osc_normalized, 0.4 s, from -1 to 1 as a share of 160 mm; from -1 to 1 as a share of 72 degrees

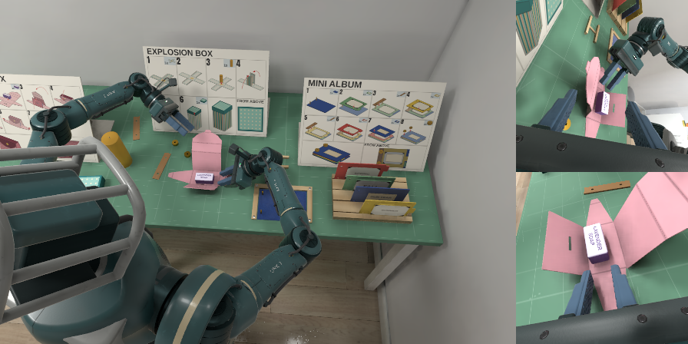R 487 16 23, -24 71 -66, 95 32 1, 26. L 556 175 122, -14 -86 -49, -72 -25 65, 70. Base. Camera -4 -377 1056, 46 24 -85, 43 -90 -3

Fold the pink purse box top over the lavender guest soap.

[0.042, 0.003, -0.007, -0.007, 0.002, -0.001, 0.52, 0.044, -0.103, -0.080, 0.006, 0.003, -0.008, 0.38, 0.000, 0.000, 0.000]
